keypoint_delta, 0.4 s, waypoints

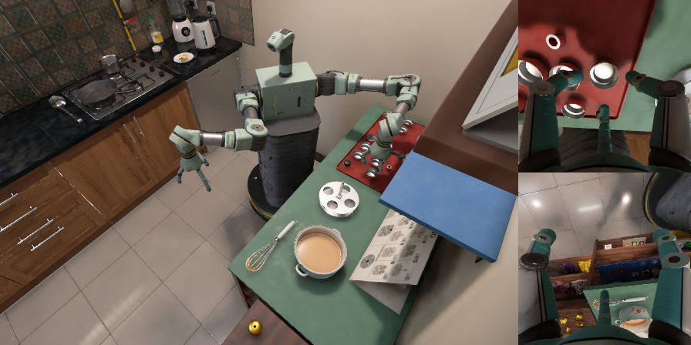R -320 881 708, 0 100 0, 98 0 18, 142, tips 0 -82 147, 71 41 147, -71 41 147. L 486 986 821, 0 100 -1, -8 -1 -100, 69, tips 0 43 146, 37 -21 147, -37 -21 147. Base. Camera 1069, -5 77 63, 100 6 0

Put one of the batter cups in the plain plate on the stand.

R500500500 L501543498501500498501498508t500500500i500500500m500500500 B500500500
